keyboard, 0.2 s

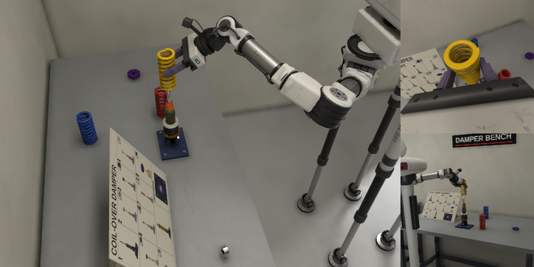R -102 796 1022, -83 55 -6, -7 0 100, 54. Base. Camera 1937, 0 73 68, 100 0 0

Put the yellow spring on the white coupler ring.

> a1 f27 q1 x13
